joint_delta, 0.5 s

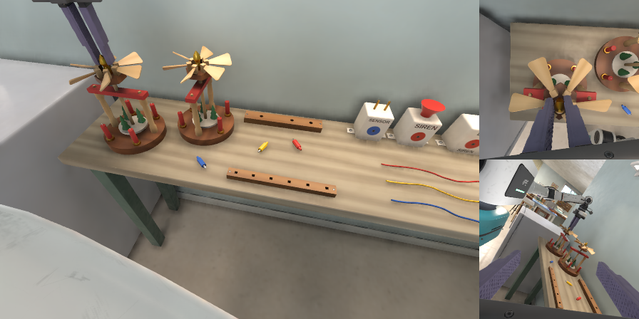R joints -6 51 34 108 -37 94 -84, 327 -278 264, 8 99 -7, 90 -4 43, 128. L joints 105 64 -78 64 -97 112 22, 483 543 237, 7 3 -100, 40 -92 0, 17. Torso joints 258. Base. Head 24 49. Camera 141 32 465, 60 27 -75, 41 -91 0

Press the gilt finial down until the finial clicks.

L493504500506503493493519 B500500500
